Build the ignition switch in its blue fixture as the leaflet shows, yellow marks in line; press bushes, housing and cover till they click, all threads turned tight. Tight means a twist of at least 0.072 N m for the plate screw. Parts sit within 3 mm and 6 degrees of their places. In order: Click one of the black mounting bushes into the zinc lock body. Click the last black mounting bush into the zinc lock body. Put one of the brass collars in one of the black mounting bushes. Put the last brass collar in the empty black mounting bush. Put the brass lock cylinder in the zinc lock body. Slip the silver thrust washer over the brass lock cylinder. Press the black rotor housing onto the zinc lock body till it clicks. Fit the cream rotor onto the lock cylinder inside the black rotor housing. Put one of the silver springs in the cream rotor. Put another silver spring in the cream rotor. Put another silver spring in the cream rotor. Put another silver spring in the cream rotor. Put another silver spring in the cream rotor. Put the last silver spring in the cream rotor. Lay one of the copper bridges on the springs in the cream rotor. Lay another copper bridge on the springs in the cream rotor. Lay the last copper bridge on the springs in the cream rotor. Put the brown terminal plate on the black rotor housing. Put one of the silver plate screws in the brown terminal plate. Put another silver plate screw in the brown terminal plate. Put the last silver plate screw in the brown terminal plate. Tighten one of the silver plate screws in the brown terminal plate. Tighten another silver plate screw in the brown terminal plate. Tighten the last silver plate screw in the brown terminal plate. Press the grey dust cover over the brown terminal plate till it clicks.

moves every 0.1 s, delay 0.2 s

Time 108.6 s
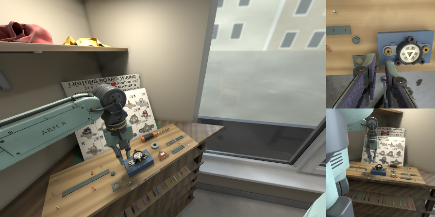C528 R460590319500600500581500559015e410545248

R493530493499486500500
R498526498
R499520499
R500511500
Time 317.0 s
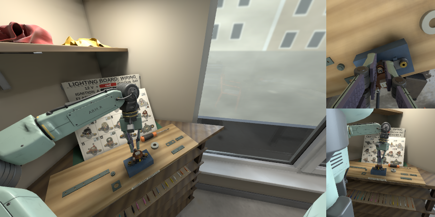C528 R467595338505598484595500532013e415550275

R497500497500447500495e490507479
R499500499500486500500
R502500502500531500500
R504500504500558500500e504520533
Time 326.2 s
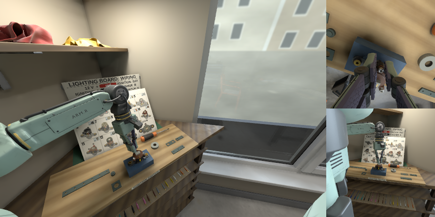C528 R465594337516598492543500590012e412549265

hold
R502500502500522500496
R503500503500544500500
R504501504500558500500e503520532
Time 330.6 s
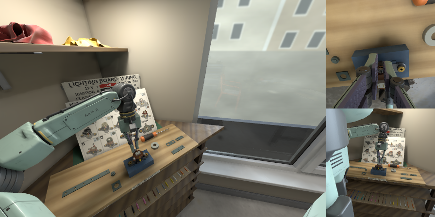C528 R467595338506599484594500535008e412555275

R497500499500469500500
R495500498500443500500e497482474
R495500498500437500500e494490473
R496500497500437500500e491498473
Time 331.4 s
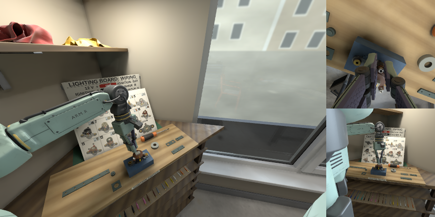C528 R465595337516598493544500590009e411549265

R505500503500563500500e509504527
R505500502500563500500e511496522
R505500501500555500504e511488514
R502500501500515500500e506485499
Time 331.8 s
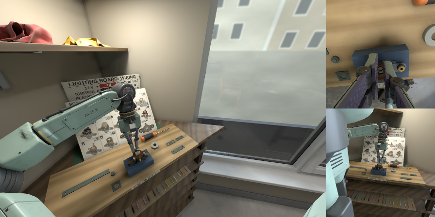C528 R467594338506599484594500535008e412556275

R498500500500469500500
R495500498500442500500e497482473
R494500497500438500500e493492473
R496500496500438500500e489503475
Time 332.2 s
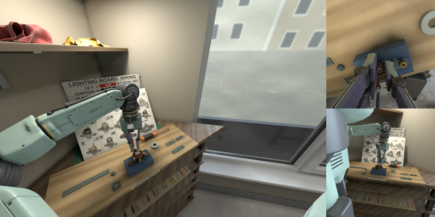C528 R467594338506598484594500533012e415550275

R497500497500445499496e488510479
R499500499500486500500
R502500503500532500500
R504500505500557500497e504520533
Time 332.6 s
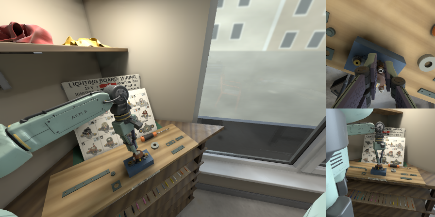C528 R465595337516598492544500590009e411549265

R504500504500562500500e508508528
R505500502500563500500e510500523
R505500501500555500504e511487513
R502500500500515500500e507480497
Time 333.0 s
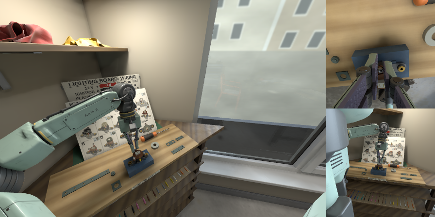C528 R467595338506599484594500535008e412555275

R498500499500469500500
R495499498500442500500
R494499498500438500500e492495475
R496500497500441500500e490504477
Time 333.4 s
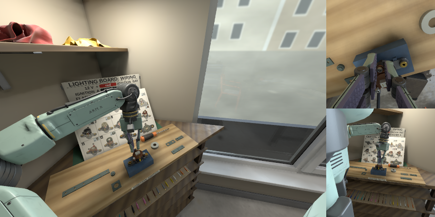C528 R467595338505598483595500533012e415549275

R497500497501446500500e490506478
R498500498500465500500
R499500499500486499500
hold
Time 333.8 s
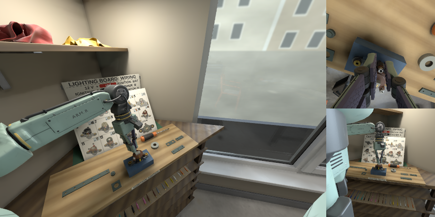C528 R465594337515599493543500590012e412549265

hold
R502500502500522501496
R503500503500544501500
R504500504500558500500e504519533
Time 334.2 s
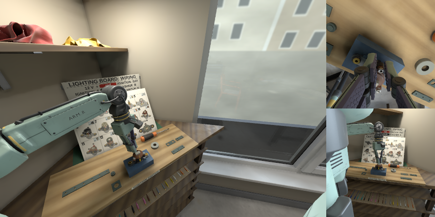C528 R465595337516598493540500592012e411549264

R504500503500561500500e508507527
R505500502500563500500e510500523
R505500501500555500504e510494516
R502500501500514500500e505489501
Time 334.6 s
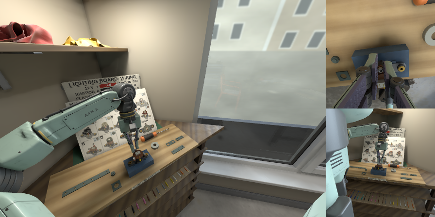C528 R467594338506599484594500534009e412555275

R497500500500468500500
R494500498500443500500e496482473
R495500497500438500500e493490472
R496500496500436500500e491497472
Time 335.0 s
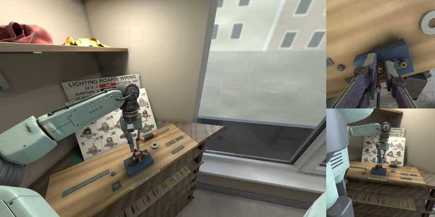C528 R467595338505598483595500532013e414551276

R497500497500444499495e489510479
R499500499500486500500
R502500503500532500500
R504500504500557500500
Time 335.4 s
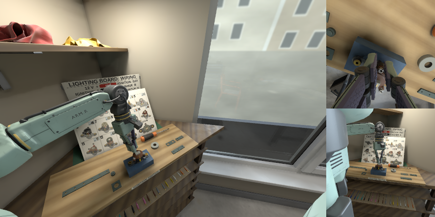C528 R465594337516598492543500590009e411549265

R505500504500563500500e509505528
R506500502500564500500e512491520
R505500501500556500504e511486513
R501500500500513500500e504488498
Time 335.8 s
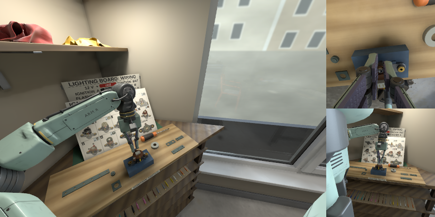C528 R467594338506598484594500534009e412556275

R497500500500469500500
R495500498500443500500e497483474
R495500497500438500500e492493473
R496500496500436500500e489503474
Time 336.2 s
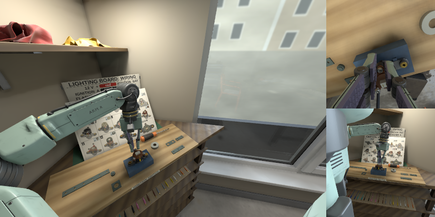C528 R467595338505598483595500532013e415550275

R497499497501446499495e489509479
R499500500500487500500
R502500502500532500500
R504501504500558500500e504520533
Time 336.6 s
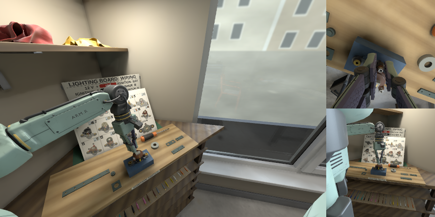C528 R465594337516599493544500590011e411549265

R505501504500564500500e509506528
R506500502500564500500e511497523
R505500501500556500504e511488513
R501501500500515500500e506484498
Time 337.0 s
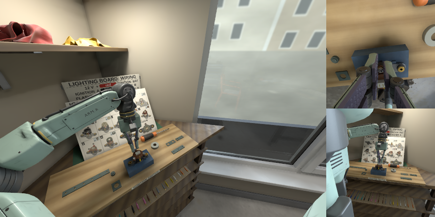C528 R467594338506599484594500535008e412555275

R497501499500468500500
R495499498500442500500
R495499498500437500500e492495475
R496500497500437500500e489505476
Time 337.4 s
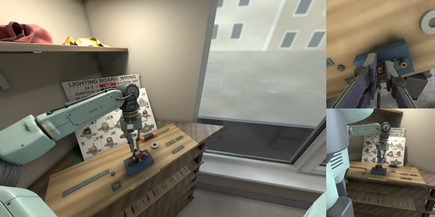C528 R467595338505599484595500532012e415549275

R497500496500445499496e490506478
R499500499500485500500
R502500502500531500500
R504501504500558500500
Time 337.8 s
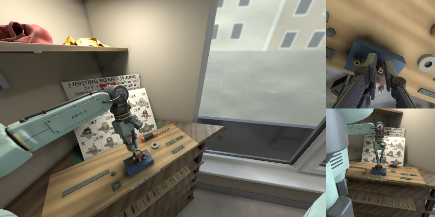C528 R465594337516598492544500590011e411549265

R504501504500563500500e508509529
R505501502500564500497e511498523
R505500501500555501504e511486513
R502500500500514500500e507481498
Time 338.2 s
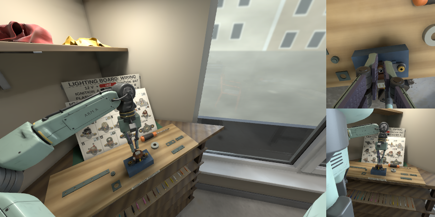C528 R467594338506599484594500535008e412555275

R497500499500468500500
R494500498500442500500
R495500498500438500500e492496476
R496500497500437500500e489505476
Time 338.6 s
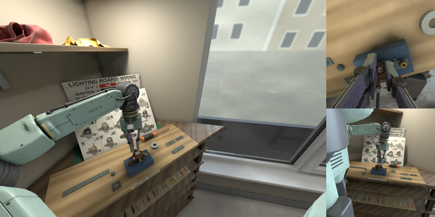C528 R467595338505599484595500532013e415549275

R497500496500445499495e488512480
R499500499500487499500e493517500
R502500503500532500500
R504500504500557500500e505518533
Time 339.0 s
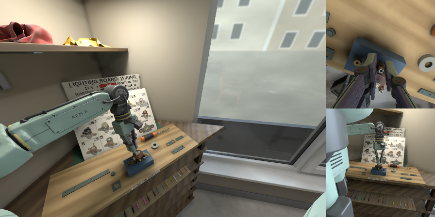C528 R465595337516598492544500590011e411549265

R505500503500562500500e510502527
R505500502500563500500e512492520
R505500501500556500504e511489514
R502500500500514500500e505488500
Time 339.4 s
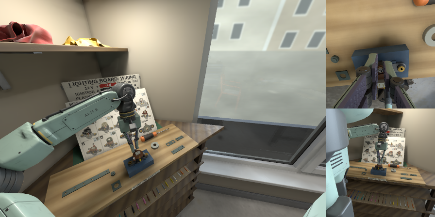C528 R467594338506598484594500535008e412555275

R498500500500468500500
R495500499500443500500e496483474
R494500498500437500500e492493473
R496500496500438500500e489503474
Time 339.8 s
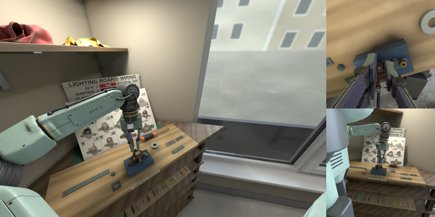C528 R467595338506598483595500533013e415550275

R497500496500446500495e489510479
R499500499500486500500
R502500503500532500500
R504500504500557500500e504519533
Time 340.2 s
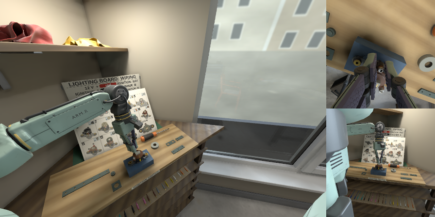C528 R465594337515599492544500590012e411549265

R505501504500563500500e509504527
R505500502500564500500e511496522
R505500501500555500504e511488513
R502500500500513500500e505485498
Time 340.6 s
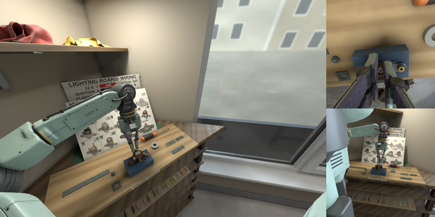C528 R467594338506599484594500534008e412555275

R498500499500469500500
R495500499500443500500
R495500498500438500500e492495474
R496500497500440500500e490503476
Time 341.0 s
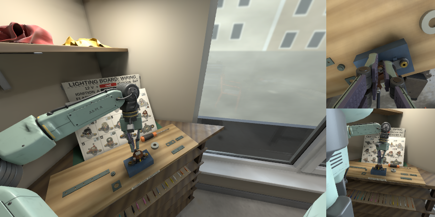C528 R467595338505598484595500532008e415550275

R497500496500447500500e490506478
R498500498500467500500
hold
R501500500500498500500
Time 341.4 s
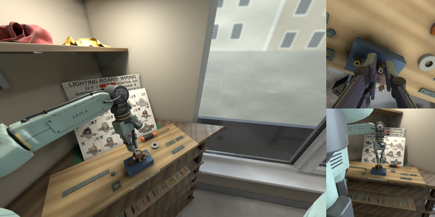C528 R465595337515599492543500590012e411549266

hold
hold
R501500501500522500496
R502500503500544500500
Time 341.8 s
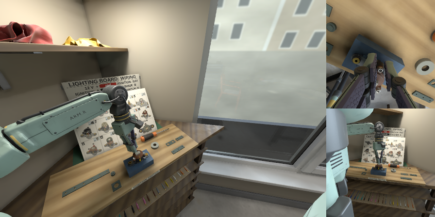C528 R466595337516599493539500592013e411549264

R504501504500557500500e504519532
R504501504500560500500e509506528
R505500502500563500497e510498522
R505500502500555500504e511487513
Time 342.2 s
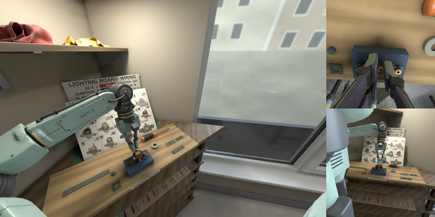C528 R466594338509599486584500554009e411555272

R502500501500513500500e507481497
R498500499500468500500
R494500498500442500500
R494500497500437500500e492494473
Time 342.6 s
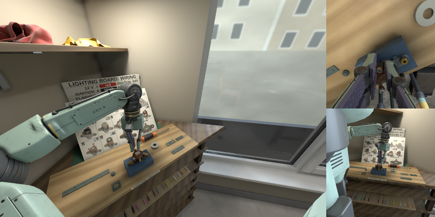C528 R468594338502598483599500512013e415551277

R496500497500437500500e489504475
R497500497501446500495e488512481
R499500499500487500500
R502500502500531500500
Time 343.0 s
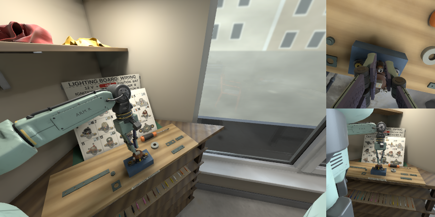C528 R466594337514598490555500583013e412548267

R505500504500558500500e505519533
R505500504500562500500e509504527
R505500502500564500500e511493520
R505500501500555500504e510489513
